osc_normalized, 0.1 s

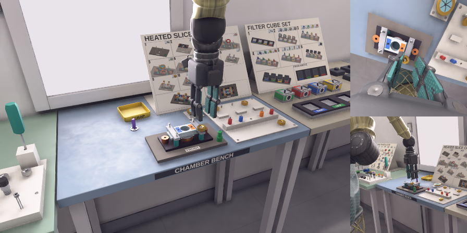R 546 -311 106, 0 1 -100, -60 -80 -1, 33. Base. Camera 298 285 440, 44 -76 -48, -87 -49 -2

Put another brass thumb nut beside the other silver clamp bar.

[-0.017, -0.109, -0.003, 0.000, -0.002, 0.248, 0.38, 0.000, 0.000, 0.000]
